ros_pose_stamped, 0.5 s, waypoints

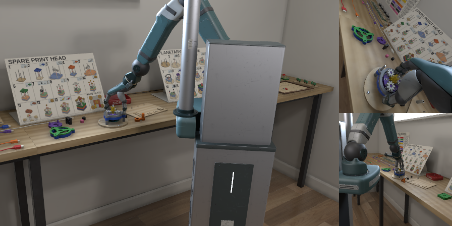R 234 473 62, 0 0 -100, 38 93 0, 65, tips 15 7 125, 24 87 125, 6 88 126. Base. Camera -1191 221 558, 94 1 -33, 2 -100 4
pose: {position: {x: 0.2340, y: 0.4726, z: 0.0623}, orientation: {x: -0.191, y: -0.982, z: 0.000, w: 0.001}}
gripper: {position: 0.0654}
thumb: {thumb_x: 0.0150, thumb_y: 0.0069, thumb_z: 0.1245}
index: {index_x: 0.0237, index_y: 0.0870, index_z: 0.1255}
middle: {middle_x: 0.0063, middle_y: 0.0876, middle_z: 0.1255}
base: {forward: 0.0000, left: 0.0000, turn_left: 0.000}

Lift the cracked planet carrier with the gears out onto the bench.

pose: {position: {x: 0.2336, y: 0.4774, z: 0.0623}, orientation: {x: -0.191, y: -0.982, z: 0.000, w: 0.001}}
gripper: {position: 0.0495}
thumb: {thumb_x: 0.0150, thumb_y: 0.0154, thumb_z: 0.1246}
index: {index_x: 0.0237, index_y: 0.0857, index_z: 0.1256}
middle: {middle_x: 0.0063, middle_y: 0.0847, middle_z: 0.1257}
base: {forward: 0.0001, left: 0.0000, turn_left: 0.000}
